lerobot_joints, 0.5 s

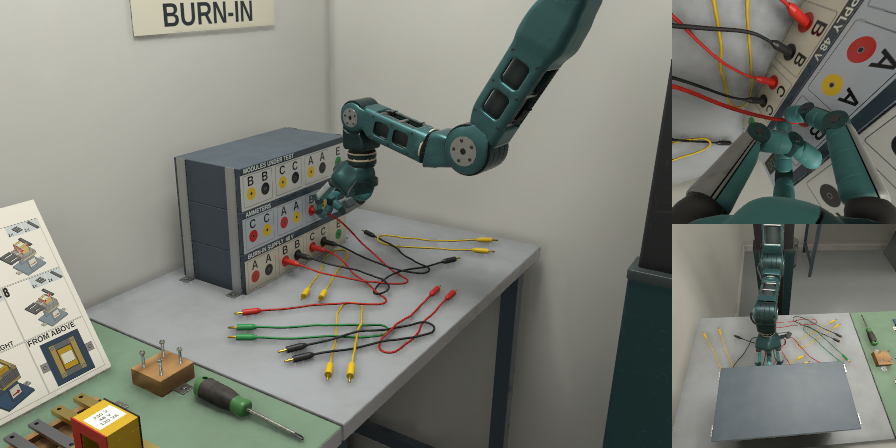R joints 6 22 81 0 -105 -6, 584 -43 969, 62 0 -78, 78 1 62, 16, tips 0 30 106, 8 5 149, -9 5 149. Torso joints 836. Base. Camera -238 1079 1441, 55 -77 -34, -82 -58 -1
{"j1.pos": 6.0, "j2.pos": 22.0, "j3.pos": 81.0, "j4.pos": -0.2, "j5.pos": -104.9, "j6.pos": -6.4, "grip.pos": 11, "thumb_x.pos": 0.0, "thumb_y.pos": 29.6, "thumb_z.pos": 105.9, "index_x.pos": 8.3, "index_y.pos": 4.8, "index_z.pos": 148.7, "middle_x.pos": -8.6, "middle_y.pos": 5.0, "middle_z.pos": 148.7, "t1.pos": 835.6, "forward.pos": 0.0, "left.pos": 0.0, "turn_left.pos": 0.0}

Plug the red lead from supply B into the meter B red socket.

{"j1.pos": 6.2, "j2.pos": 20.3, "j3.pos": 83.8, "j4.pos": -0.1, "j5.pos": -104.3, "j6.pos": -6.5, "grip.pos": 15, "thumb_x.pos": 0.0, "thumb_y.pos": 29.5, "thumb_z.pos": 106.1, "index_x.pos": -12.4, "index_y.pos": -7.1, "index_z.pos": 133.3, "middle_x.pos": 12.2, "middle_y.pos": -6.9, "middle_z.pos": 133.3, "t1.pos": 835.7, "forward.pos": 0.5, "left.pos": 0.0, "turn_left.pos": 0.0}
